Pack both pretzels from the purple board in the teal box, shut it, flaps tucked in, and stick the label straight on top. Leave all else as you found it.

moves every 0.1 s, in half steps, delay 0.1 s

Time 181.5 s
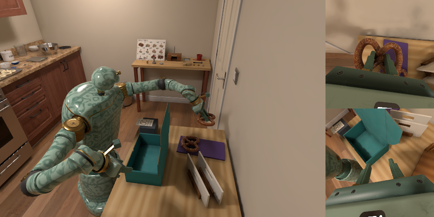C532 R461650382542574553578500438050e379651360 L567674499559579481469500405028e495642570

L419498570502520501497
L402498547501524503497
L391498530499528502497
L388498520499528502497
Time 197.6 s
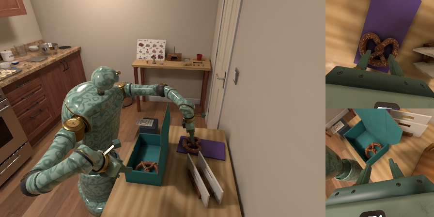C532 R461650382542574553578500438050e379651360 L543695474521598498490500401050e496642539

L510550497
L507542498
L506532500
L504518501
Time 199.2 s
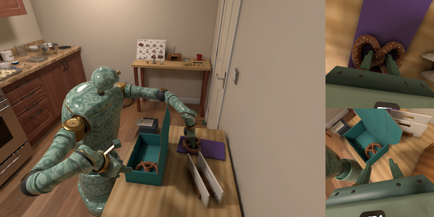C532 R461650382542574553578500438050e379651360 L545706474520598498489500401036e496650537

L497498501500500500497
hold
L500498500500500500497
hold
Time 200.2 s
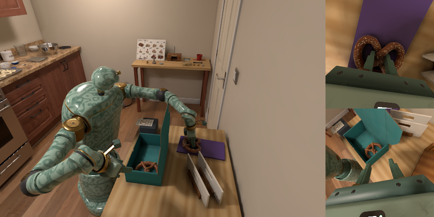C532 R461650382542574553578500438050e379651360 L545706474520598498489500401028e496650537

L500498500500500500497
L500498500500500500497
L497498501500500500497
L497498501500500500497
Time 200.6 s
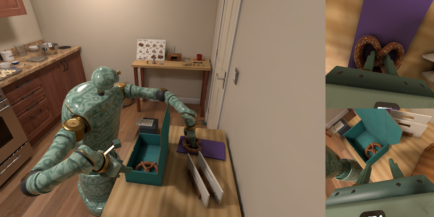C532 R461650382542574553578500438050e379651360 L545706474520598498489500401028e496650537

L499498502500500500497
L500498500498500499497
L498472499498500499497
L497428501500500500497
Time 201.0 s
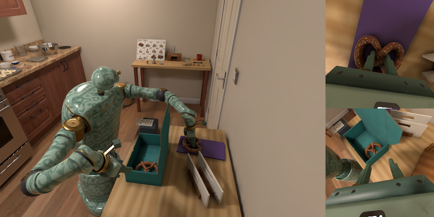C532 R461650382542574553578500438050e379651360 L545706474521598498489500401028e496650537

L499392502500500500497
L499384502500500500497
L497396520500500500497
L495418554500502500497
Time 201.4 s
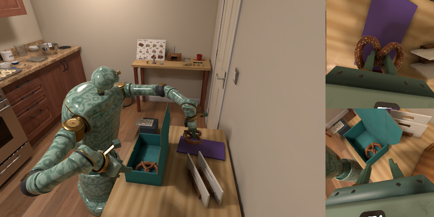C532 R461650382542574553578500438050e379651360 L545685474521598497489500401028e494636538

L495446588500504500497
L495474607500506500497
L494492613502508501497
L491496616502508501497
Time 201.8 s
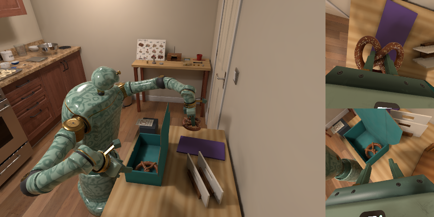C532 R461650382542574553578500438050e379651360 L544675490521598497486499401028e495632553

L476496611501512503497
L452496602499520502497
L425498581500530500497
L405498556502540501497
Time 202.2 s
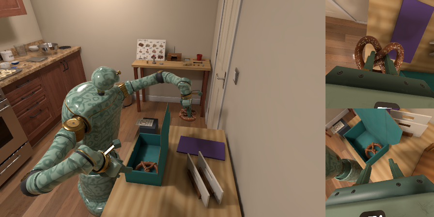C532 R461650382542574553578500438050e378651360 L539674512520598494477499403028e491632577

L391496534502544501497
L385496522502546501497
L383498510502550501497
L383498493501556503497
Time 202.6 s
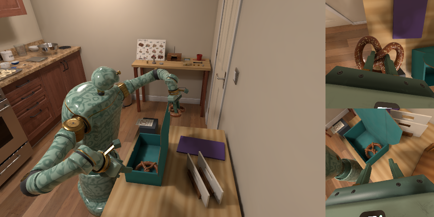C532 R461650382542574553578500438050e379651360 L518674521519598489448500414028e484633594

L390500468501560503497
L401502440501564503497
L415504418501564503497
L431502404499562502500
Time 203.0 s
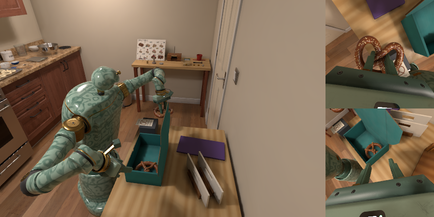C532 R461650382542574553578500438050e379651360 L495674514512598483417501444028e483633595

L442504397497558501500
L450508392497554501500
L462510390499546502500
L471514387497538501500
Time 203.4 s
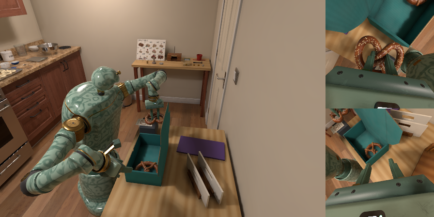C532 R461650382542574553578500438050e379651360 L483675494504598480402500483028e492631575

L478518387498530499500
L487522386498522499497
L491524386498516499497
L493526387498514499497
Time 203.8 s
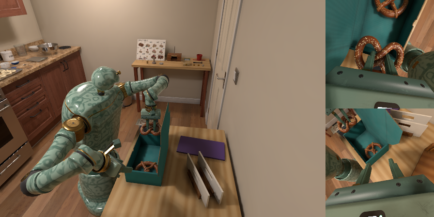C532 R461650382542574553578500438050e379651360 L479678470499598480400500505028e495631551

L494520412498512499497
L497510456497506501497
L500502489496502500497
hold
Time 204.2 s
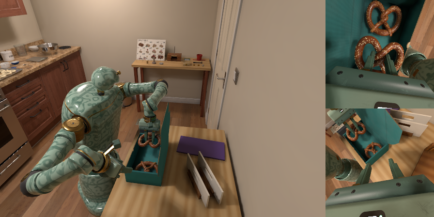C532 R461650381542574553578500438050e379651360 L478682452497598480401499513028e493633535

L498500499
L501516498
L506544500
L508564501
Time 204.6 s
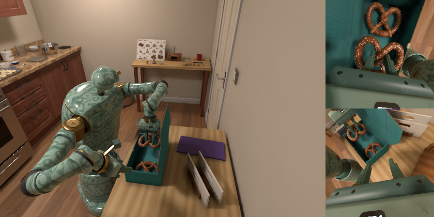C532 R461650381542574553578500438050e379651360 L478684452497598479401500514028e493634535

L506572500
L503568499
L500566500
L499556502
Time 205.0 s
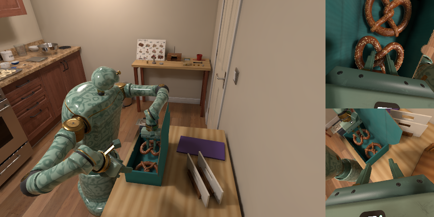C532 R461650381542574553578500438050e379651360 L479698452496598479401499514028e495642535

L499542502
L499526502
hold
L498500499501500498519
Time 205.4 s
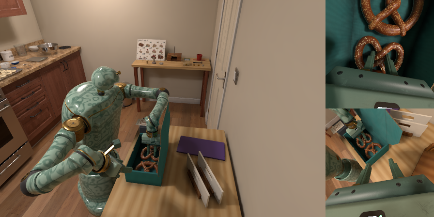C532 R461650382542574553578500438050e379651360 L479708452497598479401499514028e495648535

hold
hold
hold
hold
hold
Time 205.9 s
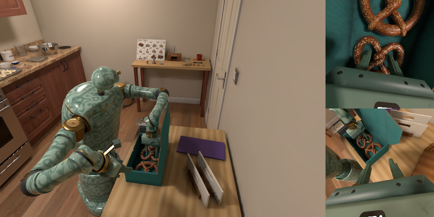C532 R461650382542574553578500438050e379651360 L479708452497598479401500514047e495648534

L500470506
L500438513497500501500
L497418520490498503500
L491412524482494502500
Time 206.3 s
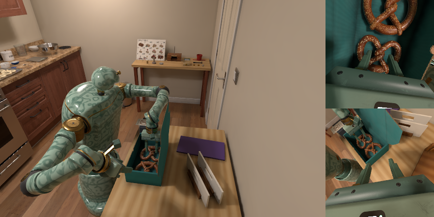C532 R461650381542574553578500438050e379651360 L479700454497597478401500513047e495644536

L488406526476492502500
L487404525471492502500
L485404524471494504500
L485412524473494505500
